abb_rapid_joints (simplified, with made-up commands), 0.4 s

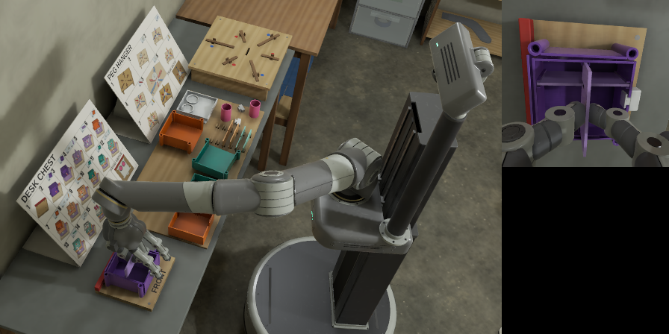R joints -48 64 -59 67 25 98 158, 681 239 113, -10 3 -99, -96 26 11, 0, tips 0 -10 174, 30 95 176, 0 9 177, -30 95 176. Torso joints 711. Base. Camera 458 1107 1608, -6 -63 -77, -100 -3 9
MoveAbsJ [-48.4,64.4,-59.4,67.3,24.6,97.5,158.3], v10, fine, tool0;
g_MoveTo 0.0;
Set_thumb [0.0,-9.8,174.3];
Set_index [30.3,94.7,176.1];
Set_middle [0.0,8.8,177.3];
Set_ring [-30.3,94.8,176.0];
Set_torso [711.3];
Set_base [0.0,0.0,0.0];

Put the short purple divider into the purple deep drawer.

MoveAbsJ [-48.4,65.1,-59.1,67.5,25.5,96.4,158.5], v30, fine, tool0;
Set_thumb [0.0,20.7,155.8];
Set_index [30.3,94.5,176.2];
Set_middle [0.0,-40.1,140.3];
Set_ring [-30.3,94.6,176.1];
